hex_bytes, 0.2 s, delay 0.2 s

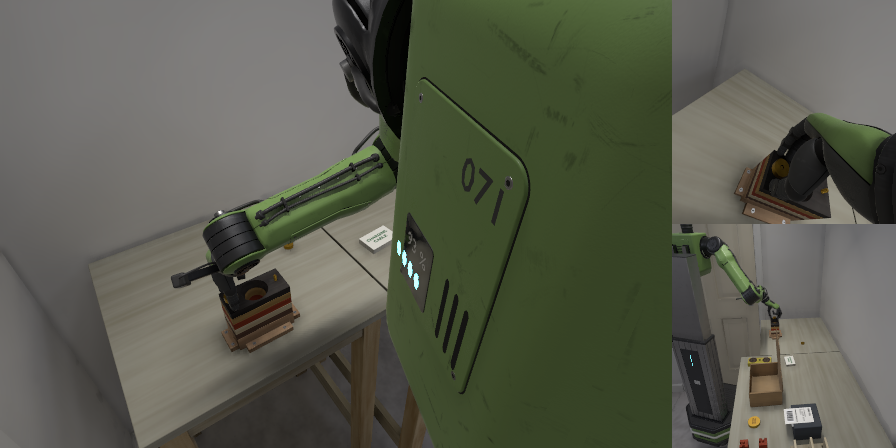R -203 560 507, 1 100 -1, -45 1 89, 37, tips 15 21 124, 24 72 126, 7 73 125, -10 40 65. Base. Camera 686, -1 62 78, 100 2 0

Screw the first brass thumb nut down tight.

7F97FC7FF7FC7ED3CE9EE800800800800800800800800800800800800800800800
